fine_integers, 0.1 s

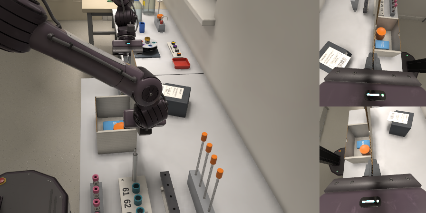R 551 -250 169, -1 67 -74, 100 1 0, 2. L 551 39 169, 0 -66 -75, -100 0 0, 2. Base. Camera 433 -951 776, 19 77 -60, 98 -19 7
55121,-25046,16879,-17869,-17969,-6823,243,55113,3865,16896,17996,-17968,6807,242,0,0,0

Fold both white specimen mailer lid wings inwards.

54904,-25047,16803,-18221,-17684,-6961,407,54913,3864,16890,18354,-17693,6930,403,-8,-3,2
